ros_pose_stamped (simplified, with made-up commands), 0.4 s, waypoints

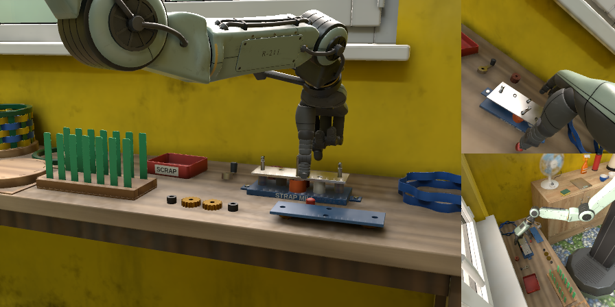R 592 -409 70, 3 3 -100, 96 -26 2, 77, tips 19 -11 148, 19 119 150, 8 52 90, -13 48 80. Camera -351 -340 304, 97 9 -23, 9 -100 0
pose: {position: {x: 0.5920, y: -0.4092, z: 0.0697}, orientation: {x: -0.794, y: -0.608, z: -0.020, w: 0.003}}
gripper: {position: 0.0773}
thumb: {thumb_x: 0.0194, thumb_y: -0.0108, thumb_z: 0.1479}
index: {index_x: 0.0193, index_y: 0.1188, index_z: 0.1496}
middle: {middle_x: 0.0080, middle_y: 0.0523, middle_z: 0.0903}
ring: {ring_x: -0.0135, ring_y: 0.0483, ring_z: 0.0797}

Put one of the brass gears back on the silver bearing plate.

pose: {position: {x: 0.5716, y: -0.3660, z: 0.0862}, orientation: {x: -0.825, y: -0.565, z: -0.016, w: 0.001}}
gripper: {position: 0.0540}
thumb: {thumb_x: 0.0195, thumb_y: 0.0058, thumb_z: 0.1488}
index: {index_x: 0.0194, index_y: 0.1022, index_z: 0.1500}
middle: {middle_x: 0.0081, middle_y: 0.0523, middle_z: 0.0901}
ring: {ring_x: -0.0135, ring_y: 0.0483, ring_z: 0.0798}
